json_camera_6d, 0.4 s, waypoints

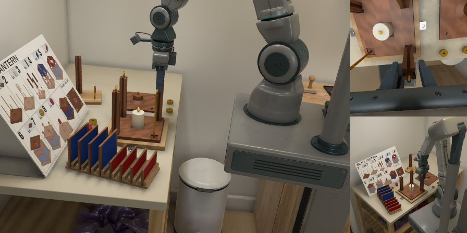R -49 -101 1255, -7 89 44, 6 -44 90, 37. Base. Camera 619, 8 -89 -44
{"arm": {"position": [-0.049, -0.101, 1.255], "rotation": [-0.995, -0.096, 0.025, 0.064, -0.439, 0.896], "gripper": 0.037}, "base": [0.000, 0.000, 0.000]}

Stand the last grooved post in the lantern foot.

{"arm": {"position": [-0.050, -0.157, 1.232], "rotation": [-0.996, -0.085, 0.000, 0.038, -0.442, 0.896], "gripper": 0.037}, "base": [0.000, 0.000, 0.000]}
